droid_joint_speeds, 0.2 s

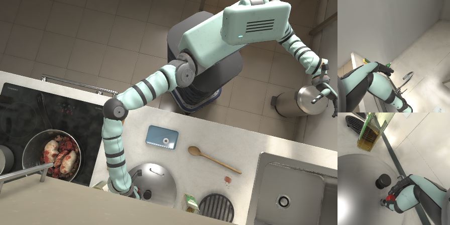R joints 61 112 -80 76 143 -41 -13, 428 -675 63, -1 0 -100, 98 -20 -1, 12, tips 12 25 104, 18 50 105, 3 51 105. L joints 18 37 6 129 53 -37 106, 510 209 216, 43 -89 16, -89 -44 -7, 81, tips 13 10 103, 18 -89 104, 3 -89 105. Torso joints 219. Base. Camera 263 -399 1046, -8 5 -100, 51 86 0

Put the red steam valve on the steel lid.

[-0.03, -0.03, -0.03, -0.01, 0.03, 0.07, -0.06, 1.00, 0.003, 0.005, 0.000, 0.000, -0.005, 0.000, 0.005, -0.006, 0.004, 0.00, 0.00, 0.00, 0.00, 0.00, 0.00, 0.00, 0.00, 0.000, 0.000, 0.000, 0.000, 0.000, 0.000, 0.000, 0.000, 0.000, 0.000, 0.000, 0.000, 0.00]
